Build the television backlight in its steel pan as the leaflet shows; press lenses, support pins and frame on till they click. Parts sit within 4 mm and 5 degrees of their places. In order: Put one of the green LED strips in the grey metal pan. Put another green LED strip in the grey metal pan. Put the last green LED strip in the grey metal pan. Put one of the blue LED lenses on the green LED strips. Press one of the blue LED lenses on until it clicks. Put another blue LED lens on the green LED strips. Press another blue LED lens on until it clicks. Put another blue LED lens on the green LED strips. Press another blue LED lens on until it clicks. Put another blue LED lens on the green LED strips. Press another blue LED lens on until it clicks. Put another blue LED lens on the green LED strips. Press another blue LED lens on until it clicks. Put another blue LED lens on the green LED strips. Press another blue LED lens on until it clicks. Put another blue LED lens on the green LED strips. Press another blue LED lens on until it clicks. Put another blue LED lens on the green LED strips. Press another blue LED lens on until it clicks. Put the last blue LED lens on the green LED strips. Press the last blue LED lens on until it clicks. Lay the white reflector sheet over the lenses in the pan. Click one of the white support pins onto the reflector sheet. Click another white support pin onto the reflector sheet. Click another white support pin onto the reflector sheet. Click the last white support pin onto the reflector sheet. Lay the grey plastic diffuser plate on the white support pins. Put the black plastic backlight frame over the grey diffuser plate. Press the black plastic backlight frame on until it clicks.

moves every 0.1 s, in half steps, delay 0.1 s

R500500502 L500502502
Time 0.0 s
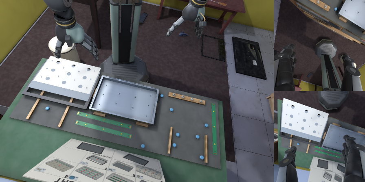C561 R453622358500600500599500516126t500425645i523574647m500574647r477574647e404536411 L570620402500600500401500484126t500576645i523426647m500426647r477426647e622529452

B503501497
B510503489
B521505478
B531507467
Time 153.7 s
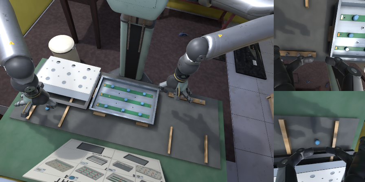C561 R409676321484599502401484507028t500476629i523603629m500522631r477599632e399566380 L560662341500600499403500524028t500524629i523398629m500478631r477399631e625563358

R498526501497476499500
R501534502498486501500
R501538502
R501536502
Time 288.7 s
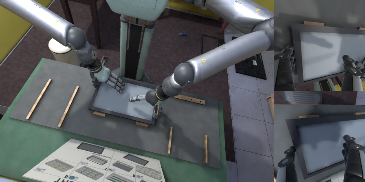C561 R482672350530595494593469481126t500424645i523574647m500575647r477573646e396577381 L530671326471596506407471521126t500576645i523426647m500427647r477427647e613569348

R491500504 L513502505m500506502
R491500504 L512502503i500504501r500504501
R494500505t500507503 L512500501i500501500m500501501r500502501
R495498504t500504502 L509498500i500495498m500496499r500497499
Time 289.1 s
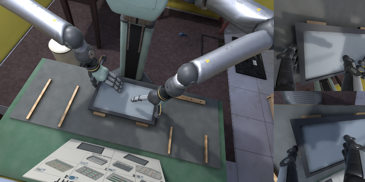C561 R480672351531595494593468481126t500431647i523574647m500575647r477573646e394577383 L532671327470595507407469521126t500576644i523432649m500432649r477433649e615570350

R499488503t500501501 L504490500i500494498m500494498r500494498
R501476502t500499500 L501480502i500495498m500495498r500494498
R498470501499500498500t500498499 L499474503499500498500
R501472502498500496500t500496498 L497474503498500496500m500498499
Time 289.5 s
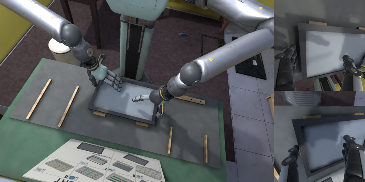C561 R480669351532595494593467481125t500432648i523574647m500575647r477573646e393576384 L533668326470595507407469521126t500576645i523427647m500428648r477428648e616569351

R513482499t500494497 L486482502
R522494495t500494497e517490484 L472494502
R527504492t500495498e527496477 L468504501
R528512494e525502478 L470510502
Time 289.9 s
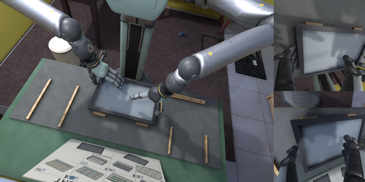C561 R483664350533594493592466481126t500427646i523574647m500575647r477573646e395574382 L529664326471596506407471521126t500576644i523426647m500426647r477427647e612566348

R517516499 L482516504
R505518502 L495518502
R499524503 L501520502
R499528503t500502501 L501520502
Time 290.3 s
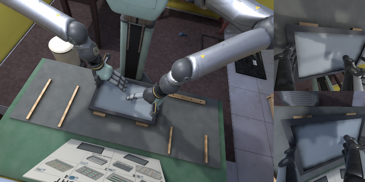C561 R486666349532594493592467481126t500423644i523574647m500575647r477573646e398574380 L526667327471596506407471521126t500576644i523426647m500426647r477427647e610568347

R499526503 L501518502
Rt500503501
hold
Lr500499500
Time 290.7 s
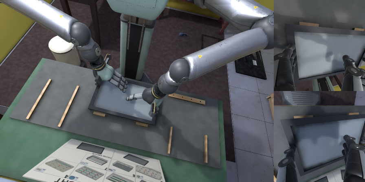C561 R486667349530595493593470481126t500423644i523574647m500575647r477573646e400574378 L526668327473596506406473521126t500576644i523426647m500426647r477426647e608568346

R499520503t500503502 Li500499500
R499514503 L503510501r500499499
R499506503t500503502 L503506501
R497506503t500503502 L501504502
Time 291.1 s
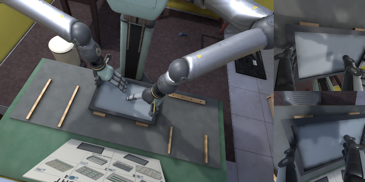C561 R486667349529595493593470480126t500424645i523574647m500575647r477573646e400574378 L526668327474596506406473521126t500576644i523427647m500426647r477427647e608568346

R497508503 L499504503
R495510504t500503501 L497506503
L497506503
R495510504 L497506503r500500501
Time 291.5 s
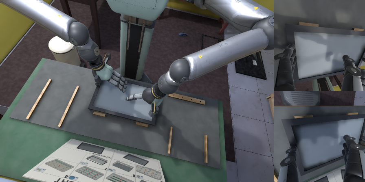C561 R486666349531595493593468480126t500425646i523574647m500575647r477573646e398574380 L526668327473596506406472521126t500576644i523425647m500425646r477426646e609568346

Lr500501501
R497510503t500501500 L497506503i500501500m500502501
Lr500502501
L499506503m500503501
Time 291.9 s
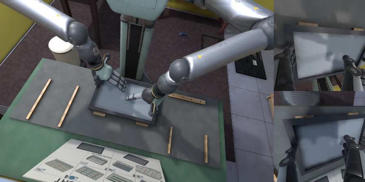C561 R485666349531595493593468481126t500426645i523574647m500575647r477573646e397574380 L525668327473596506406472521126t500576644i523425646m500425646r477424646e609568346

Rt500499500 Li500502500r500503501
hold
R497508503 L497506503i500502500r500504501
R495506502 Li500500501
R493506503 L495504502m500503502e500496500
R493506503t500498499 L493504503m500504502r500504502
